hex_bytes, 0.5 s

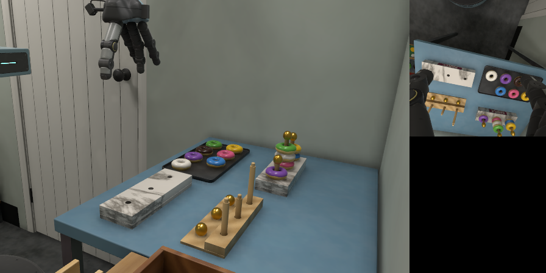R -199 81 862, 0 100 0, 29 0 96, 148, tips 0 -87 176, 30 125 157, 0 84 179, -30 125 157. Camera 367, 1 28 96, 100 -5 0

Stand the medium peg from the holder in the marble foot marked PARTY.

44A5569907BE7F986D40F80089A7FF8008008008007257FC800800800
